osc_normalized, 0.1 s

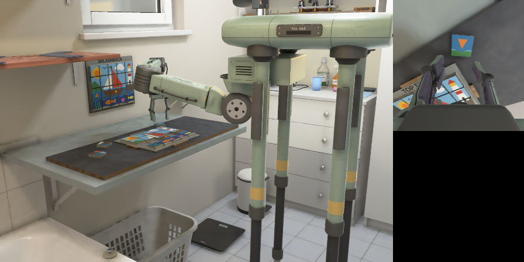R 739 -270 69, -2 0 -100, -61 -79 1, 59. Base. Camera -276 1239 490, 46 -85 -26, -88 -47 -2

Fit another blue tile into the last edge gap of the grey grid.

[0.024, -0.029, -0.029, -0.002, 0.002, -0.019, 0.02, 0.000, 0.000, 0.000]
